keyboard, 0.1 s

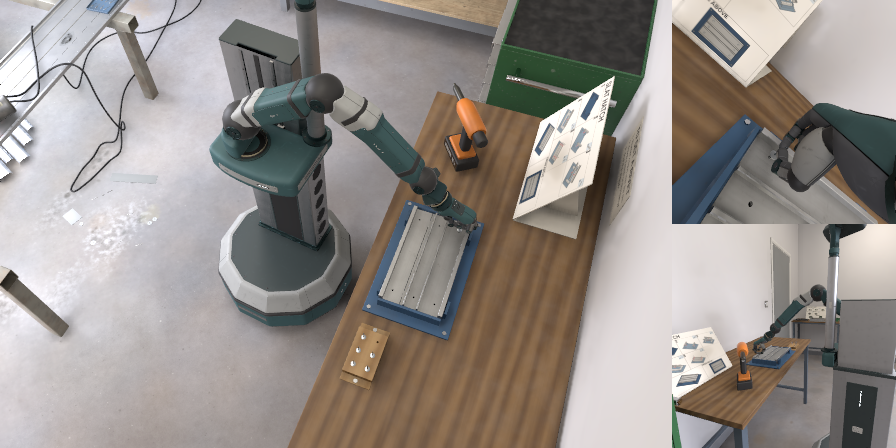R 321 1485 896, 8 100 -3, 91 -9 -40, 0, tips 18 38 106, 19 52 108, 6 44 67. Base. Camera 1542, -3 85 53, 100 3 0

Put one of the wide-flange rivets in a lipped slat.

> f2
